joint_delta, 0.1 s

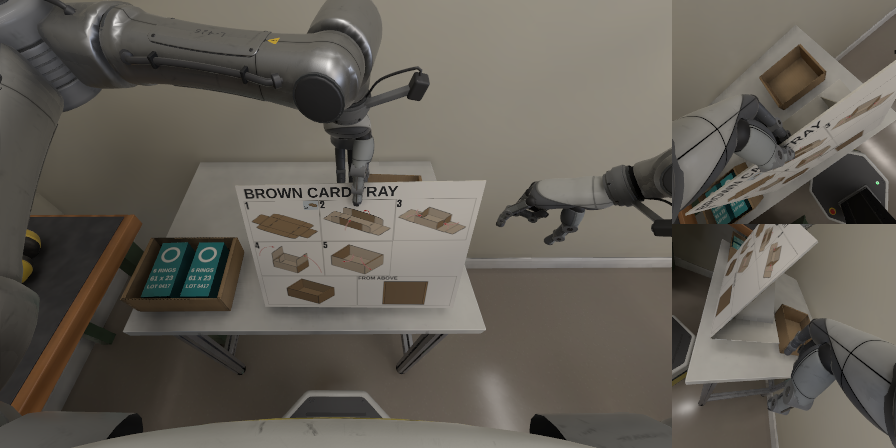R joints 20 103 -32 131 110 -37 -30, 460 -387 199, 0 0 -100, 52 85 0, 50, tips 11 6 134, 16 97 135, 7 47 80, -11 44 71. L joints 93 39 -71 125 93 -86 100, 462 -38 301, -51 -1 -86, -86 9 50, 0, tips 17 -40 134, 25 -54 135, 7 -54 134, -11 -53 130. Torso joints 756. Base. Head 0 52. Camera 130 -2 647, 61 0 -79, 0 -100 0

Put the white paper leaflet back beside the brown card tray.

R500500500500500500499499t500500500i500500500m500500500r500500500 L492498494502488505502500t497471487i496516493m498506497r500503498 B500500500
